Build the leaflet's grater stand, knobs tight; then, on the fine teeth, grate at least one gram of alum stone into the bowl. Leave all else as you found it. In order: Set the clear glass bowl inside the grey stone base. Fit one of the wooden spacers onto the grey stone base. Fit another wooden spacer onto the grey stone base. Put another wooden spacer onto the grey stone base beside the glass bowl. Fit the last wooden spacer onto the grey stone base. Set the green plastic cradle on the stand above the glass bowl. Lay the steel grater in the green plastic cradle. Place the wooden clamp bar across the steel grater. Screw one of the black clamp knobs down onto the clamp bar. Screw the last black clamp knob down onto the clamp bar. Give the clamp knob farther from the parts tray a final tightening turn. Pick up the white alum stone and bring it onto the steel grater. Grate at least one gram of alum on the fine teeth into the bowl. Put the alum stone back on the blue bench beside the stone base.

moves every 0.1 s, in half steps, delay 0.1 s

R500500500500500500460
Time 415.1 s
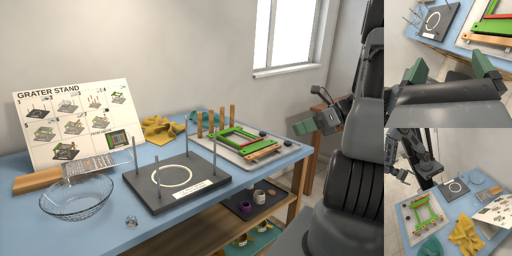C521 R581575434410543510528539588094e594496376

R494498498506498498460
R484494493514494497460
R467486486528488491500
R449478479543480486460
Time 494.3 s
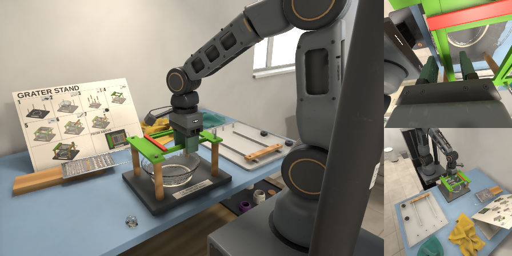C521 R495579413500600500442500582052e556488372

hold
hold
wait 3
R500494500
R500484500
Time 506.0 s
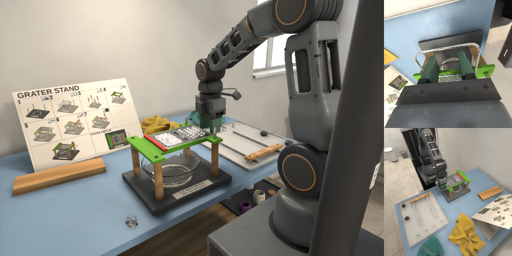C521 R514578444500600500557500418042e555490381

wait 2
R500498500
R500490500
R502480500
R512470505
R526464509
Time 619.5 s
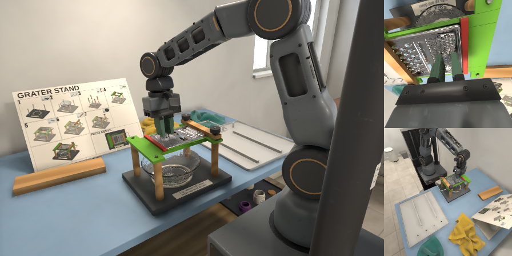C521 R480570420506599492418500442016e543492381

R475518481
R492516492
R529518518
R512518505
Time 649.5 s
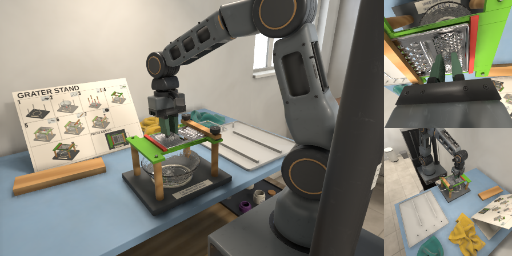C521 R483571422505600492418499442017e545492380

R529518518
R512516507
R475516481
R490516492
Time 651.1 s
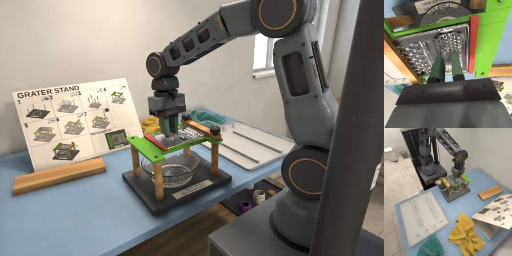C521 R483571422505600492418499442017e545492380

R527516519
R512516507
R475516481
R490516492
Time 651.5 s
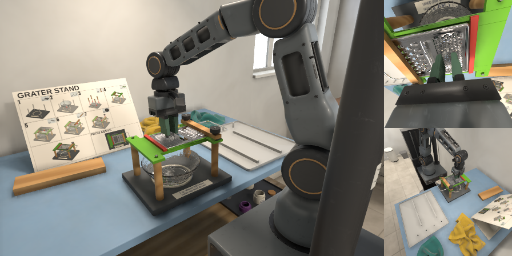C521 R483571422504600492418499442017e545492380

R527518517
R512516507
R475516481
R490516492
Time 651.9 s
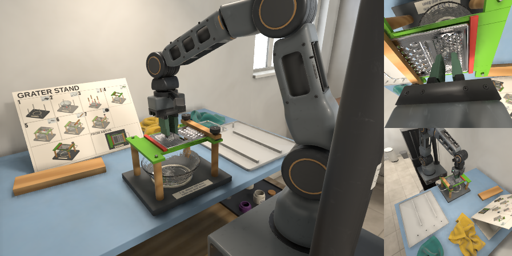C521 R483571422505600492418499442017e545492380

R529516518
R512516507
R475516481
R490516492
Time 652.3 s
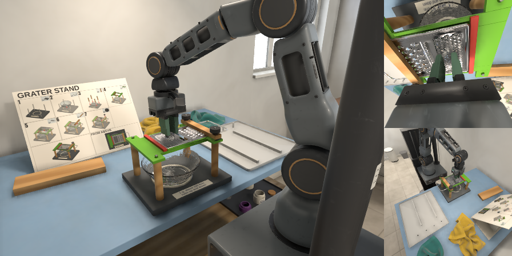C521 R483571422505600492418499442017e545492380

R529516519
R512516507
R475516481
R490516492
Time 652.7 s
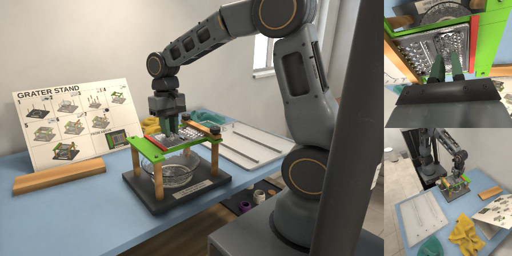C521 R483571422505600492418499442017e545492380

R527516517
R512516507
R475516481
R490516492
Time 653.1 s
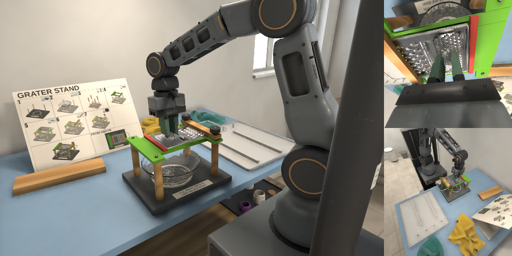C521 R483571422505600492418499442017e545492380

R529516518
R512516507
R473516481
R490516492
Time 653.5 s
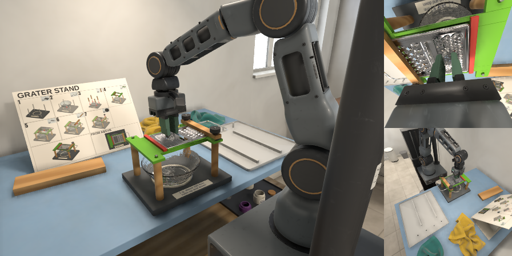C521 R483571422505600492418499442017e545492380

R529518519
R512516507
R469516476
R459516470
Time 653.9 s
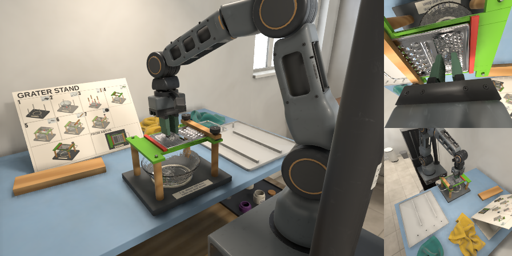C521 R483571422504600492418499442017e545492380

hold
R496516496
hold
hold
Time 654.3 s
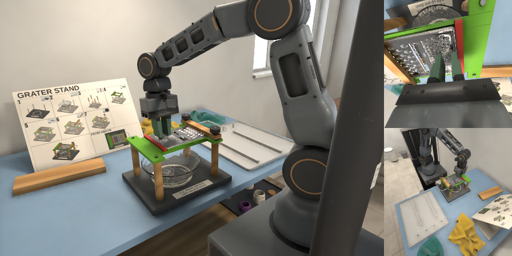C521 R478571419505600493418500442016e542492380

hold
hold
R527516519
R548516532
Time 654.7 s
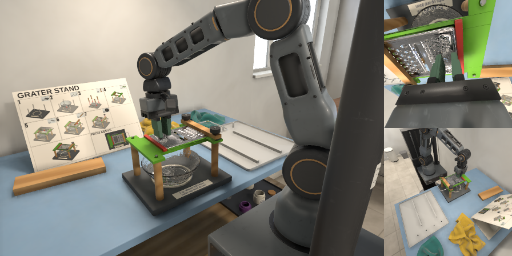C521 R478571419506600493418500442016e542492380

R517516511500500500500
R475518481
R490516492
R529518518
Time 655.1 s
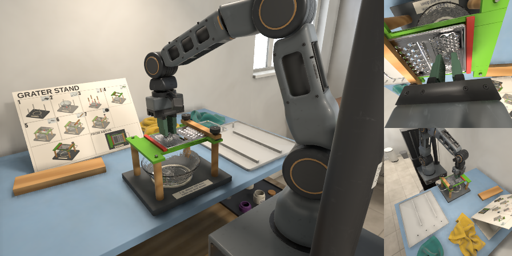C521 R481571420505600493419500442016e544492380

R512516507
R473516481
R490516492
R529518518
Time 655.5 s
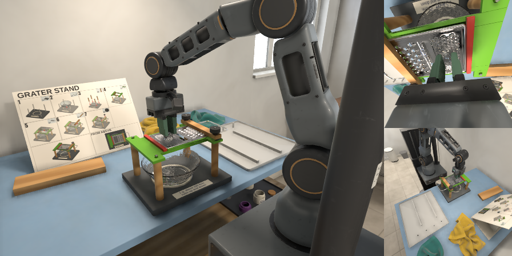C521 R482571421504600493419500442017e544492380

R512516507
R473518481
R490516494
R529518518
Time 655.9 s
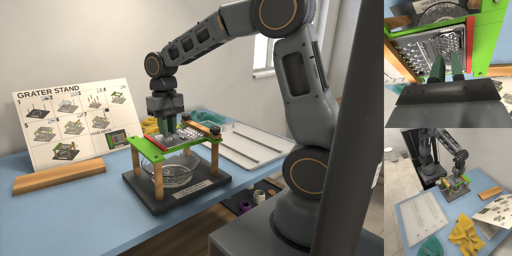C521 R480570420505600493418500442016e544492380

R512516507
R475516481
R490516492
R529518518
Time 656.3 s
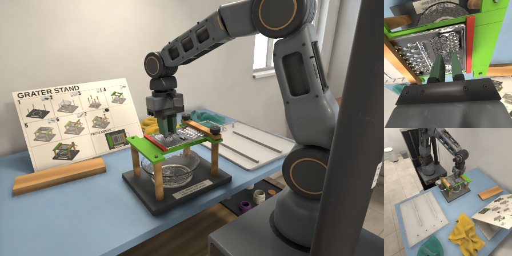C521 R481570421505600493418500442016e544492380

R512516507
R475518481
R490516492
R527518517
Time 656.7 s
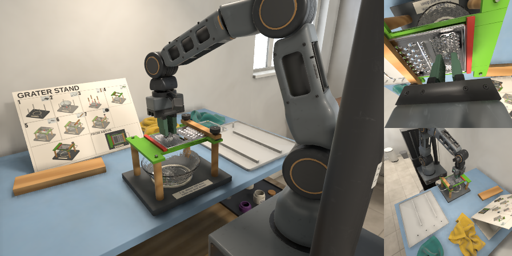C521 R481571421505600493418500442017e544492380

R512516507
R475516481
R490516492
R529518518
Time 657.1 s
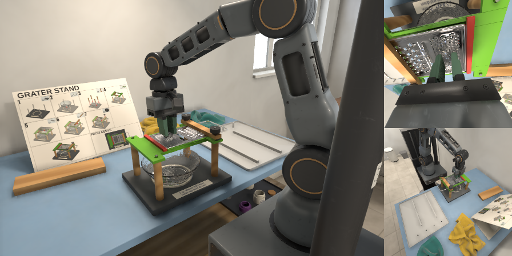C521 R481571421505600493418500442017e544492380

R512516507
R475516481
R490516492
R527518517
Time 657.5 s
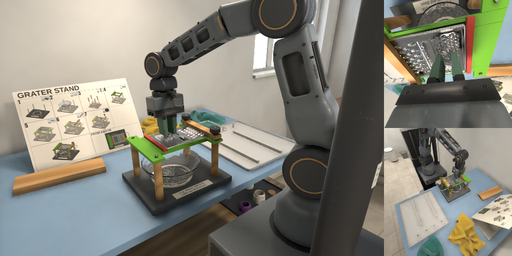C521 R481571420505600493418500442017e544492380

R512516507
R475516481
R490516492
R529518519
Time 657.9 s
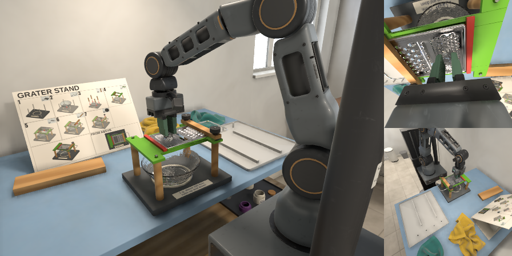C521 R481570420505600493418500442016e544492380

R512516507
R475518481
R490516492
R527518517
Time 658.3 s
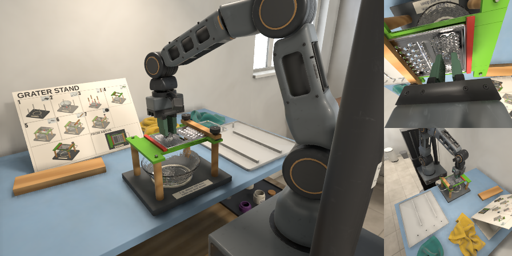C521 R481571421505600493418500442016e544492380

R512516507
R475516481
R490516492
R527518517
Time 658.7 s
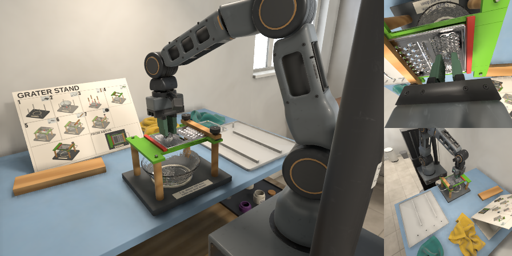C521 R481571421505600493418500442017e544492380

R512516507
R475516481
R492516492
R529518518
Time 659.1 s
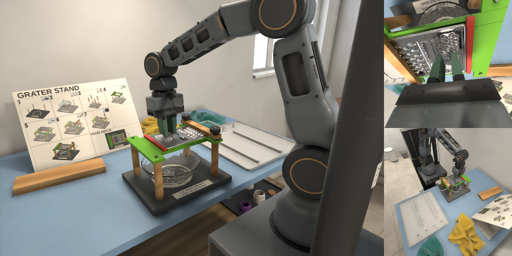C521 R482571421504600493419500442017e544492380

R512516507
R473516481
R490516492
R529518518
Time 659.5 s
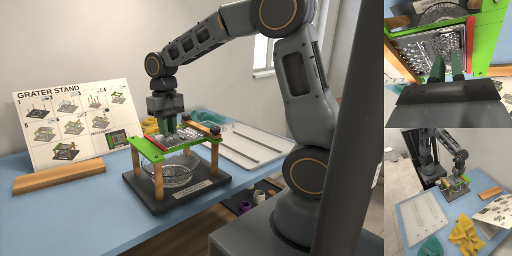C521 R481570420505600493418500442016e544492380

R512516507
R473518481
R490516494
R529518518
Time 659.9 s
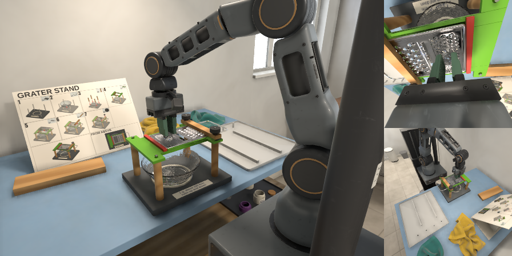C521 R482571421504600493419499442017e544492380

R512516507
R475516481
R490516492
R527518517
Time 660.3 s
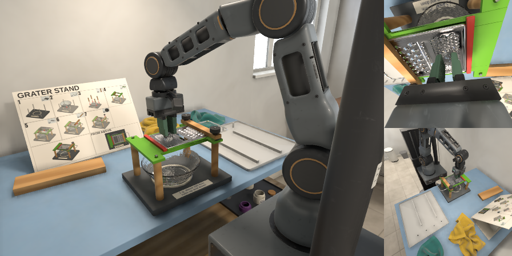C521 R481570421505600493418500442016e544492380

R512516507
R475516481
R490516492
R529518518
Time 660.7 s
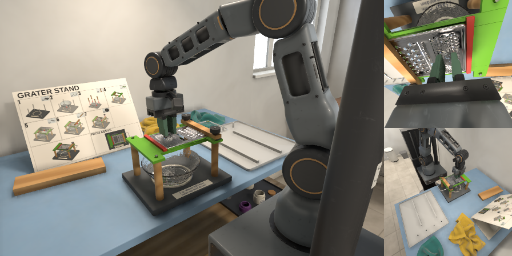C521 R480570420505600493418500442016e544492380

R512516507
R475516481
R490516494
R529518519
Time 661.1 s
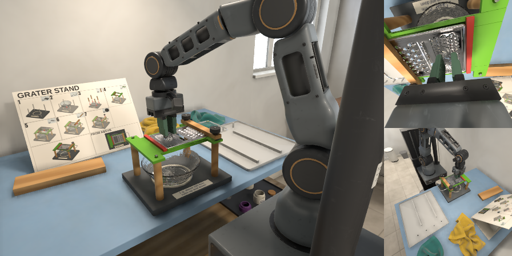C521 R481570420505600493418500442016e544492380

R512518507
R475518479
R490516492
R527518517
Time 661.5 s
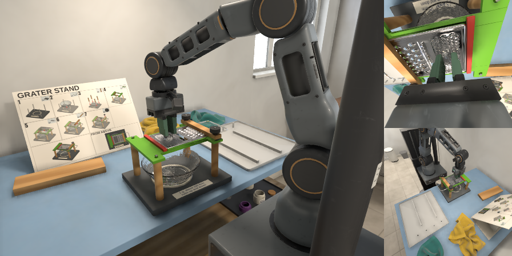C521 R481571421505600493418500442017e544492380

R512516507
R469516476
R461516470
R481518485
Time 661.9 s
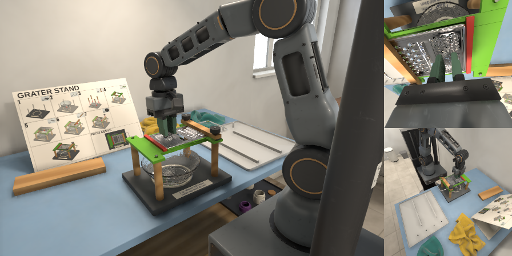C521 R480570420504600493418500442017e544492380

hold
R496516496
hold
hold
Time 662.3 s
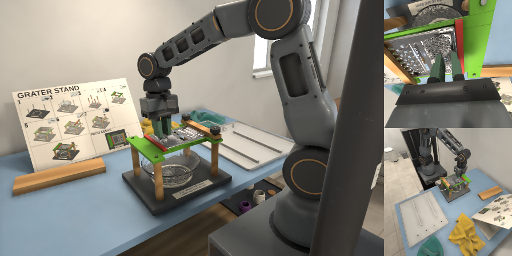C521 R478571419505600494418501442016e543492380

R527516517
R546516532496500500500
R515516511496500498500
R475516481
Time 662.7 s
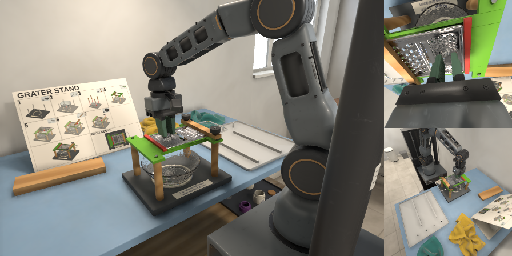C521 R482571422505600493419500442017e545492380

R490516492
R527518517
R512516507
R475516481
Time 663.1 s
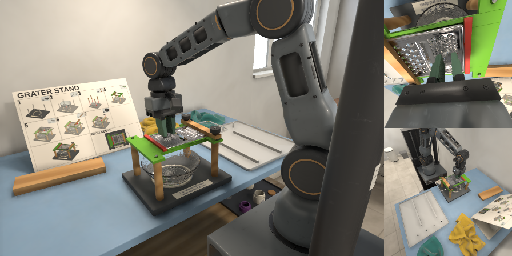C521 R482571422505600492419500442017e545492380

R490516492
R527518517
R512516507
R475516481
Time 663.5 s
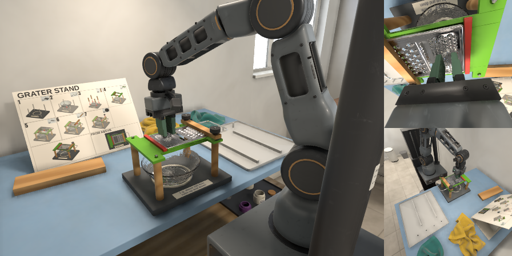C521 R482571422505600492419500442017e545492380

R490516492
R527518517
R512516507
R475516481
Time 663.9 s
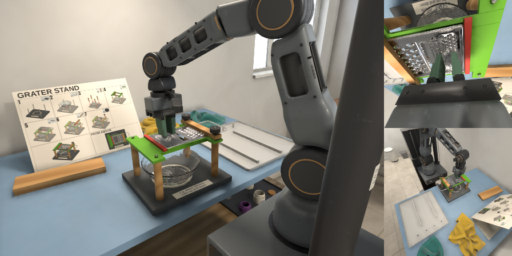C521 R482571422505600492419500442017e545492380

R490516492
R527518517
R512516507
R475518481
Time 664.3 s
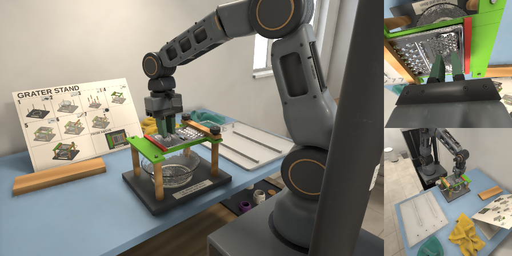C521 R482570421505600492419499442017e545492380

R490518494
R529518519
R512516507
R475516479
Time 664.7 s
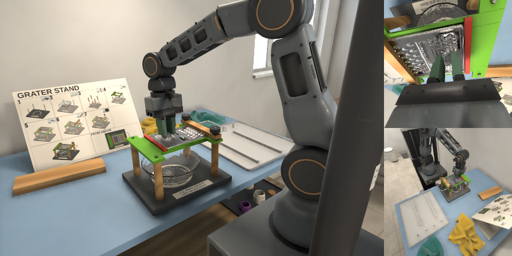C521 R482571422505600492419500442017e545492380

R490516492
R527518519
R512516507
R475518481
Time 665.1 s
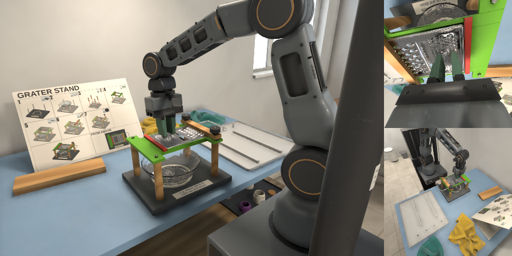C521 R481571421505600492419500442017e545492380

R490516492
R527518517
R512516507
R475516481
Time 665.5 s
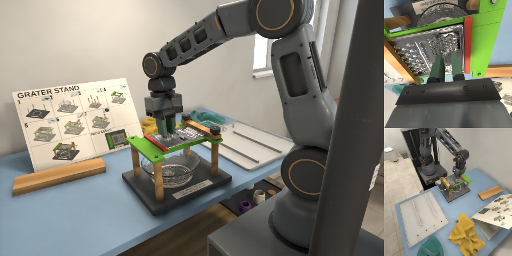C521 R482571422505600492419500442017e545492380

R490516492
R527518517
R512516507
R475516481
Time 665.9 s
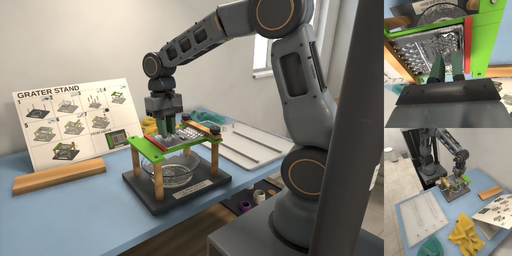C521 R482571422505600492419500442017e545492380

R490516492
R527518517
R512516507
R475516481
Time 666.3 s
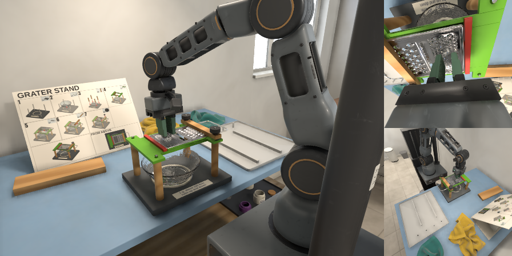C521 R482571422505600492419500442017e545492380

R490516492
R527518517
R512516507
R475518481
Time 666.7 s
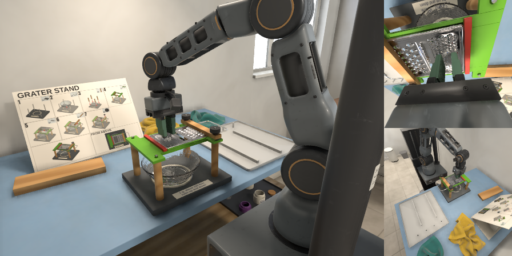C521 R482570421505600492419500442017e545492380

R490518494
R529518519
R512516507
R475516481
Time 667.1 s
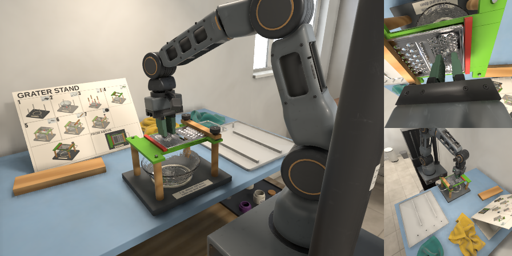C521 R482571422505600492419500442017e545492380

R490516492
R527518517
R512518507
R475518481
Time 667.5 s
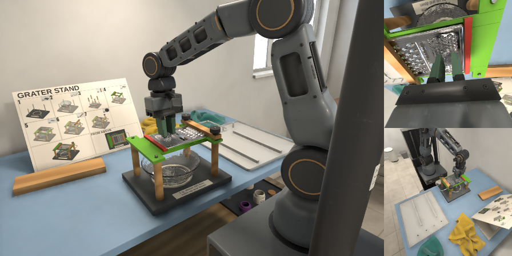C521 R482571422505600492419500442017e545492380

R490516492
R527518517
R512516507
R475516481
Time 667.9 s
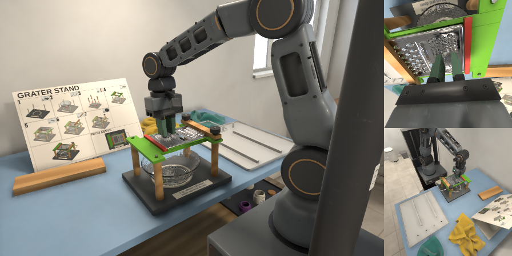C521 R482571422505600492419500442017e545492380

R490516492
R527518519
R512518507
R475518481
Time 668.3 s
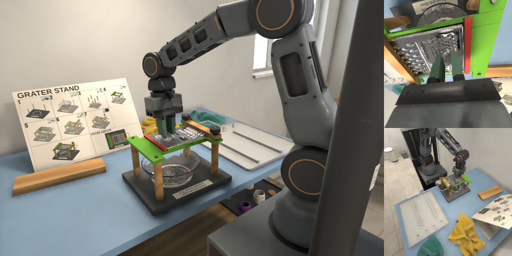C521 R482570422505600492419500442017e545492380

R490518492
R527518517
R512516507
R475516481
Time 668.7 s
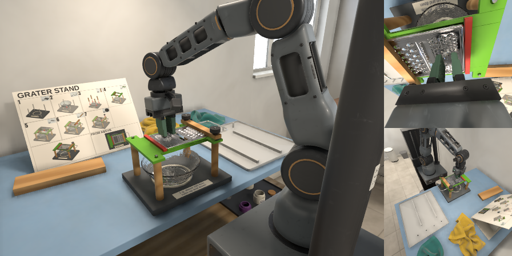C521 R482571422505600492419500442017e545492380

R490516492
R527518517
R512516507
R475516481
